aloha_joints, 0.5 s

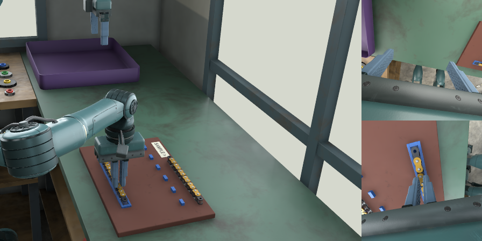R joints 122 58 -119 108 -74 85 -45, 430 -285 46, -1 0 -100, -100 0 1, 8. L joints 140 23 -127 64 -45 100 -150, 508 202 266, 0 0 -100, 0 -100 0, 110. Torso joints 264. Base. Camera 126 -1281 727, 38 82 -44, 92 -39 7
[2.446, 0.398, -2.217, 1.110, -0.779, 1.753, -2.623, 1.00, 2.137, 1.015, -2.073, 1.888, -1.294, 1.480, -0.786, 0.07, 0.264, 0.000, 0.000, 0.000]

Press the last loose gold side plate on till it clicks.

[2.446, 0.399, -2.217, 1.113, -0.780, 1.751, -2.622, 1.00, 2.133, 1.090, -2.077, 1.868, -1.326, 1.504, -0.866, 0.08, 0.265, 0.000, 0.000, 0.000]
